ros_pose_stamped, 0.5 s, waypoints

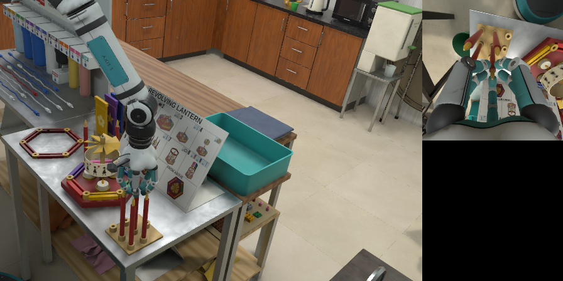R 387 -454 975, 0 0 -100, 75 67 0, 23, tips 0 -19 146, 18 -6 147, 11 16 147, -11 15 147, -18 -6 147. Base. Camera -258 -1159 1715, 70 51 -50, 65 -75 14
pose: {position: {x: 0.3869, y: -0.4544, z: 0.9755}, orientation: {x: 0.409, y: 0.913, z: -0.002, w: 0.001}}
gripper: {position: 0.0226}
thumb: {thumb_x: 0.0000, thumb_y: -0.0193, thumb_z: 0.1465}
index: {index_x: 0.0181, index_y: -0.0057, index_z: 0.1470}
middle: {middle_x: 0.0113, middle_y: 0.0157, middle_z: 0.1467}
ring: {ring_x: -0.0114, ring_y: 0.0155, ring_z: 0.1469}
little: {little_x: -0.0183, little_y: -0.0058, little_z: 0.1465}
base: {forward: 0.0000, left: 0.0000, turn_left: 0.000}

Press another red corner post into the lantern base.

pose: {position: {x: 0.3871, y: -0.4544, z: 0.9706}, orientation: {x: 0.405, y: 0.914, z: -0.001, w: -0.001}}
gripper: {position: 0.0000}
thumb: {thumb_x: 0.0000, thumb_y: -0.0119, thumb_z: 0.1462}
index: {index_x: 0.0088, index_y: -0.0025, index_z: 0.1472}
middle: {middle_x: 0.0064, middle_y: 0.0081, middle_z: 0.1469}
ring: {ring_x: -0.0063, ring_y: 0.0088, ring_z: 0.1468}
little: {little_x: -0.0103, little_y: -0.0031, little_z: 0.1467}
base: {forward: -0.0002, left: -0.0003, turn_left: 0.000}
